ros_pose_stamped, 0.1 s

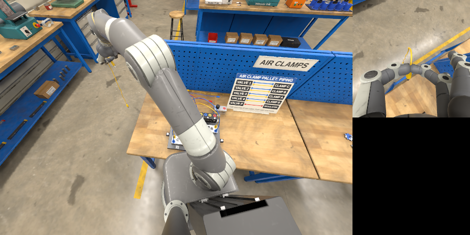R 772 408 422, 47 28 -84, 60 -80 6, 0, tips 0 -13 159, 30 94 177, 0 5 162, -30 94 177. Base. Camera 7 144 889, 51 -10 -85, -19 -98 0
pose: {position: {x: 0.7717, y: 0.4079, z: 0.4216}, orientation: {x: -0.907, y: -0.311, z: -0.278, w: 0.061}}
gripper: {position: 0.0000}
thumb: {thumb_x: 0.0000, thumb_y: -0.0126, thumb_z: 0.1587}
index: {index_x: 0.0303, index_y: 0.0936, index_z: 0.1769}
middle: {middle_x: 0.0000, middle_y: 0.0052, middle_z: 0.1618}
ring: {ring_x: -0.0303, ring_y: 0.0944, ring_z: 0.1767}
base: {forward: 0.0000, left: 0.0000, turn_left: 0.000}

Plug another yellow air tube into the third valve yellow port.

pose: {position: {x: 0.7568, y: 0.3622, z: 0.4353}, orientation: {x: -0.907, y: -0.311, z: -0.277, w: 0.062}}
gripper: {position: 0.0004}
thumb: {thumb_x: 0.0000, thumb_y: 0.0014, thumb_z: 0.1487}
index: {index_x: 0.0303, index_y: 0.0935, index_z: 0.1770}
middle: {middle_x: 0.0000, middle_y: -0.0178, middle_z: 0.1438}
ring: {ring_x: -0.0303, ring_y: 0.0943, ring_z: 0.1768}
